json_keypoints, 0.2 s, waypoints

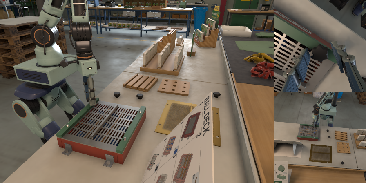R 341 -145 89, 0 -1 -100, -75 67 0, 50. Base. Camera 767 -768 500, -28 84 -46, 95 32 0
{"arm": {"points": [340.7, -144.3, 209.2, 366.9, -168.2, 89.4, 314.8, -121.8, 89.1]}, "base": [0.0, 0.0, 0.000]}

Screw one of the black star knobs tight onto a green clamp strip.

{"arm": {"points": [340.5, -144.1, 209.8, 375.1, -152.6, 90.0, 307.1, -136.7, 89.6]}}
